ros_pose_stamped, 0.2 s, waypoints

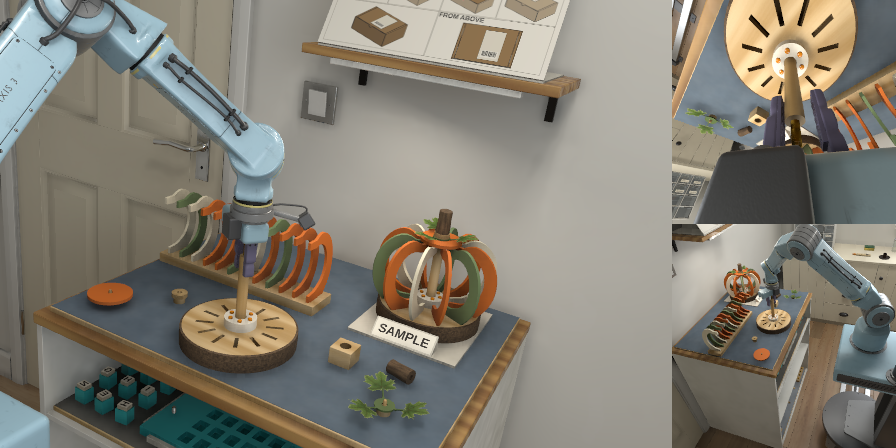R 566 -111 155, 0 0 -100, 54 84 0, 27. Base. Camera -264 -664 610, 85 41 -34, 47 -87 12
pose: {position: {x: 0.5664, y: -0.1112, z: 0.1553}, orientation: {x: -0.279, y: -0.960, z: -0.001, w: 0.001}}
gripper: {position: 0.0267}
base: {forward: 0.0000, left: 0.0000, turn_left: 0.000}

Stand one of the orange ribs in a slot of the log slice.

pose: {position: {x: 0.5658, y: -0.1121, z: 0.1600}, orientation: {x: -0.277, y: -0.961, z: -0.001, w: 0.001}}
base: {forward: 0.0000, left: 0.0002, turn_left: 0.000}
